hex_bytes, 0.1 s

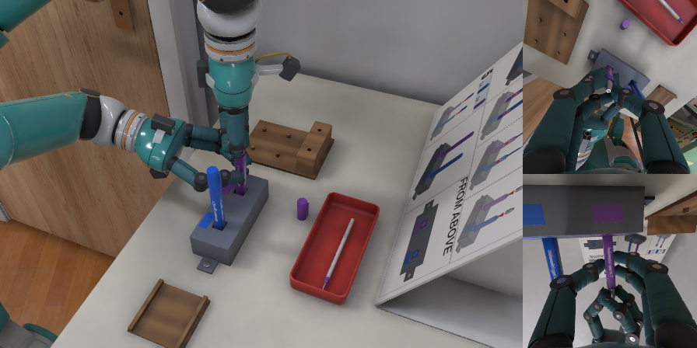R -52 557 543, 93 25 -27, 28 0 96, 8, tips 0 -13 145, 12 12 146, -12 11 146. L -50 504 539, -3 100 -3, 8 -3 -100, 0, tips 0 8 145, 12 -11 147, -12 -1 144. Camera 638, -2 72 69, 100 3 0

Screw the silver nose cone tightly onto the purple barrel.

800800800800800800FFF8008008008008008008008008008007F57FE802803AAAFEF800800800800800800800800800
